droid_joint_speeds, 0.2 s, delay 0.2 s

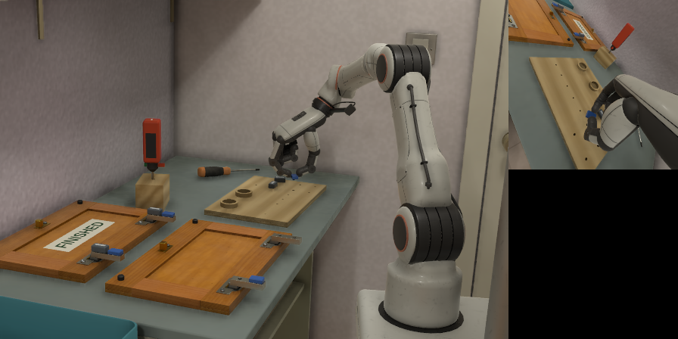R joints 73 27 81 11 91 -129, 356 -511 855, 0 -1 -100, 95 31 0, 3, tips 24 48 155, 26 82 157, 9 63 91, -14 59 82, -31 59 74. Torso joints 317. Camera 274 1383 1391, 10 -96 -26, -99 -11 3

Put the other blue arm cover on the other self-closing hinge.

[-0.20, -0.45, 0.61, -0.10, 0.02, -0.39, 1.00, 0.000, 0.000, 0.000, 0.000, 0.000, 0.000, 0.000, 0.000, 0.000, 0.000, 0.000, 0.000, 0.000, 0.000, 0.000, 0.000]
